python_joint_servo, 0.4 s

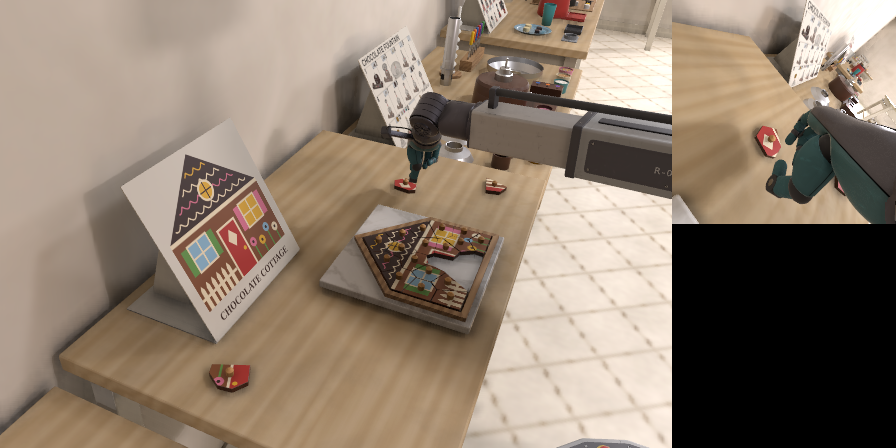R joints -10 85 170 -33 -69 68, 766 37 55, -2 1 -100, 63 -77 -2, 10, tips 18 27 104, 17 69 105, 6 36 86, -9 32 79, -18 32 70. Torso joints 670. Base. Camera 29 1027 721, 59 -59 -55, -69 -72 4
arm.servo_j([-0.172, 1.475, 0.170, -0.581, -1.201, 1.194])
arm.gripper.move(0.010)
arm.move_thumb(0.018, 0.027, 0.104)
arm.move_index(0.017, 0.069, 0.105)
arm.move_middle(0.006, 0.036, 0.086)
arm.move_ring(-0.009, 0.032, 0.079)
arm.move_little(-0.018, 0.032, 0.070)
torso.move(0.670)
base.move(0.000, 0.000, 0.000)

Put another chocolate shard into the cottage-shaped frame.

arm.servo_j([-0.134, 1.437, 0.198, -0.597, -1.134, 1.186])
arm.move_thumb(0.017, 0.026, 0.104)
arm.move_ring(-0.009, 0.031, 0.077)
arm.move_little(-0.017, 0.032, 0.071)
